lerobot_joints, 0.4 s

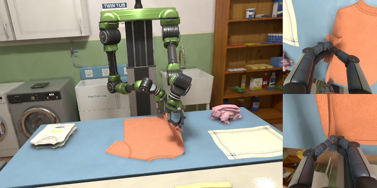R joints -41 -6 113 40 -71 130, 337 120 905, -1 23 -97, 0 -97 -23, 0, tips 0 -3 146, 12 8 146, -12 8 146. L joints -6 35 72 28 -100 106, 669 134 966, 0 21 -98, 5 -98 -21, 0, tips 0 8 145, 12 -4 146, -12 -4 146. Torso joints 678. Base. Camera 1620 -101 1458, -95 5 -31, 7 100 -6
{"right_j1.pos": -40.7, "right_j2.pos": -5.7, "right_j3.pos": 112.7, "right_j4.pos": 40.3, "right_j5.pos": -71.5, "right_j6.pos": 130.0, "right_grip.pos": 0, "right_thumb_x.pos": 0.0, "right_thumb_y.pos": -3.4, "right_thumb_z.pos": 145.6, "right_index_x.pos": 11.5, "right_index_y.pos": 8.4, "right_index_z.pos": 146.3, "right_middle_x.pos": -11.5, "right_middle_y.pos": 7.7, "right_middle_z.pos": 146.1, "left_j1.pos": -6.3, "left_j2.pos": 35.4, "left_j3.pos": 71.6, "left_j4.pos": 27.9, "left_j5.pos": -100.2, "left_j6.pos": 106.0, "left_grip.pos": 0, "left_thumb_x.pos": 0.0, "left_thumb_y.pos": 7.6, "left_thumb_z.pos": 145.2, "left_index_x.pos": 11.5, "left_index_y.pos": -4.0, "left_index_z.pos": 146.3, "left_middle_x.pos": -11.5, "left_middle_y.pos": -3.7, "left_middle_z.pos": 146.0, "t1.pos": 677.5, "forward.pos": 0.0, "left.pos": 0.0, "turn_left.pos": 0.0}

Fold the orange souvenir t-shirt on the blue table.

{"right_j1.pos": -39.9, "right_j2.pos": -6.2, "right_j3.pos": 113.0, "right_j4.pos": 41.3, "right_j5.pos": -71.4, "right_j6.pos": 129.0, "right_grip.pos": 0, "right_thumb_x.pos": 0.0, "right_thumb_y.pos": 24.1, "right_thumb_z.pos": 127.8, "right_index_x.pos": 11.5, "right_index_y.pos": -12.7, "right_index_z.pos": 135.7, "right_middle_x.pos": -11.5, "right_middle_y.pos": -12.0, "right_middle_z.pos": 136.1, "left_j1.pos": -7.4, "left_j2.pos": 35.9, "left_j3.pos": 71.2, "left_j4.pos": 27.4, "left_j5.pos": -100.4, "left_j6.pos": 106.0, "left_grip.pos": 0, "left_thumb_x.pos": 0.0, "left_thumb_y.pos": -19.7, "left_thumb_z.pos": 128.6, "left_index_x.pos": 11.5, "left_index_y.pos": 17.4, "left_index_z.pos": 134.6, "left_middle_x.pos": -11.5, "left_middle_y.pos": 16.4, "left_middle_z.pos": 134.7, "t1.pos": 677.6, "forward.pos": 0.1, "left.pos": 0.1, "turn_left.pos": 0.0}
